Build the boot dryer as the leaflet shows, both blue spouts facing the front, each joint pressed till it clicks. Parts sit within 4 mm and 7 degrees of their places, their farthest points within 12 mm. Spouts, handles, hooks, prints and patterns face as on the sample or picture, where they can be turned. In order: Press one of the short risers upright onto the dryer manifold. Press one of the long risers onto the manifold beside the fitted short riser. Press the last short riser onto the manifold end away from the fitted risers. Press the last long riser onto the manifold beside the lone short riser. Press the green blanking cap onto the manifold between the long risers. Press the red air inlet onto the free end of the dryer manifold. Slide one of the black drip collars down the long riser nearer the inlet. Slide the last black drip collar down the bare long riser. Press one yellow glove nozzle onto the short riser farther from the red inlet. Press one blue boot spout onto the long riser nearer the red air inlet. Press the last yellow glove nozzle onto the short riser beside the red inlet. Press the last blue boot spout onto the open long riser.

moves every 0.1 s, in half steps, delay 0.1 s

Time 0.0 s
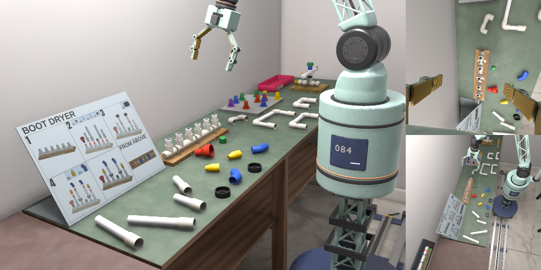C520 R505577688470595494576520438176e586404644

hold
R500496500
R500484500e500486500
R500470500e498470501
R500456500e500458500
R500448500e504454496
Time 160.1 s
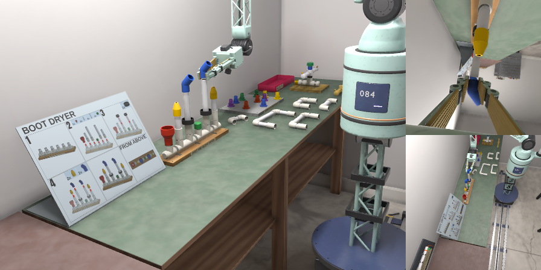C520 R500586684446520418584500445029e556451746

R501506502
R503510501
R501512502
R500512500499502498500
R500510500
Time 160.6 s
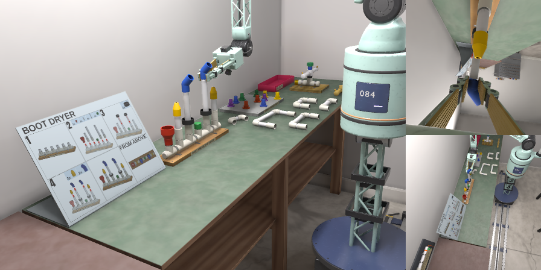C520 R500588685446521418584500445029e555453747

R500510500500500500500
R500510500
R500512500
R500512500
R500512500
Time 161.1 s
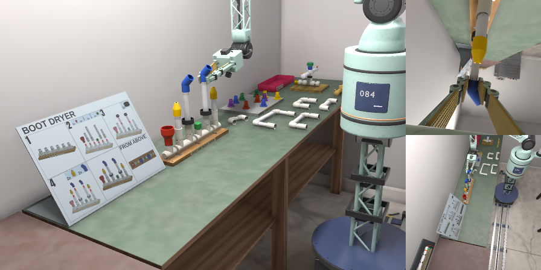C520 R500591685446520418584500445029e554456747

R500510500
R500510500
R500510500
R500512500
R502512499
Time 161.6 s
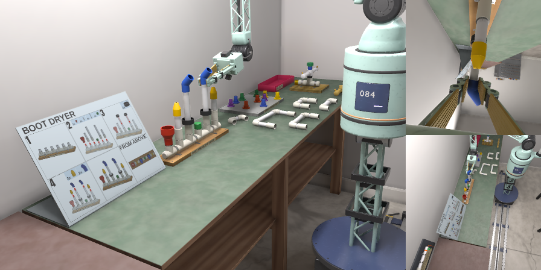C520 R500593685446520418583500445029e553459748

R501516497
R499520498
R499524498
R501530497
R501534497
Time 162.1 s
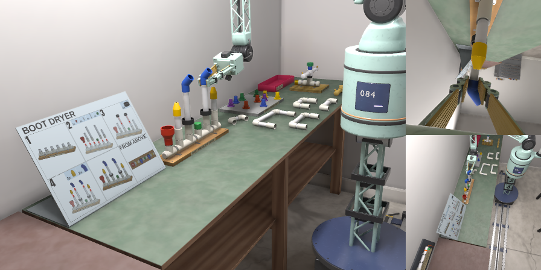C520 R500594685446520418583501445029e553459748

R497502499500500500500
R499502498503500496500
R500502500
hold
hold
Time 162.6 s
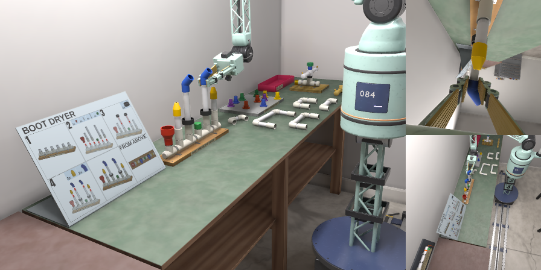C520 R500594685446519418583501445029e553460749

hold
R500500500500500500500
hold
hold
hold
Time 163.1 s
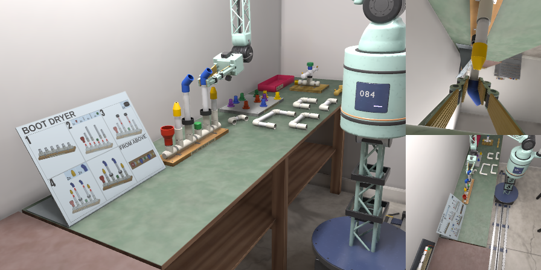C520 R500594685446519418584501445029e553460749

R500500500500500500526
hold
hold
hold
hold
hold
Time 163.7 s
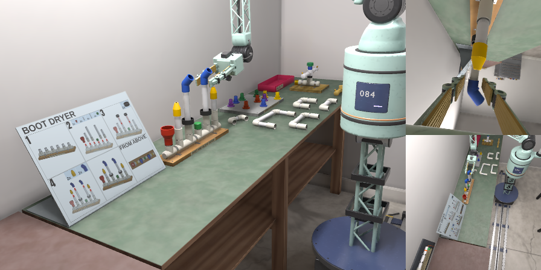C520 R500594685446519418584501445056e553460749

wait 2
R507498510501500497500
R515494521
R525482537501500497500
R532472549
R536460558
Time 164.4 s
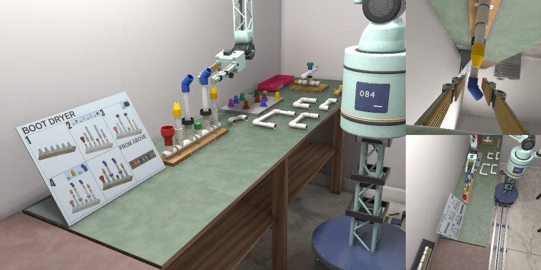C520 R503591690446521419583500445055e557457752

R539456559
R532462551
R528470542
R517480529
R512486519
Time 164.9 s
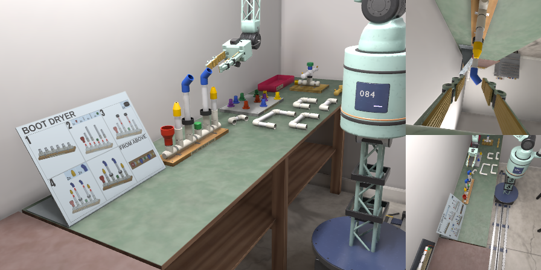C520 R512581703446521419583500444055e570447760

hold
R501498502
hold
hold
hold
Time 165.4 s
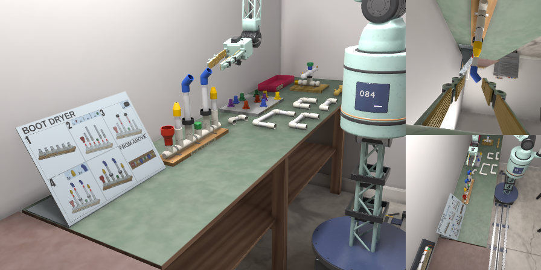C520 R513580705446521418584500445055e572446762

hold
hold
hold
hold
hold
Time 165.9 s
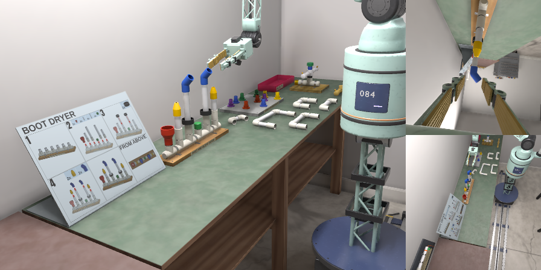C520 R513580705446521418584500445055e572446762

done
